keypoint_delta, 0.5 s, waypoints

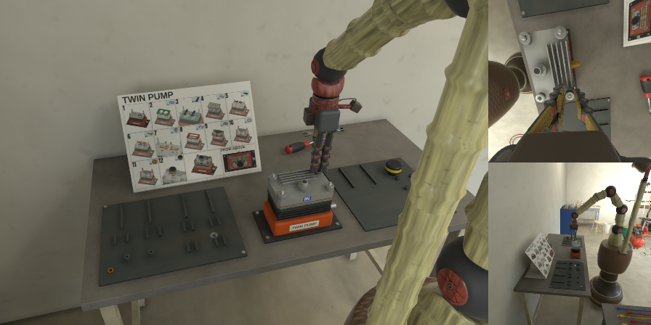R 201 609 845, 1 100 0, -16 0 99, 20. Base. Camera 1582, 0 59 81, 100 0 0

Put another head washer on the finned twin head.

R500508500499500505501500495 B500500500
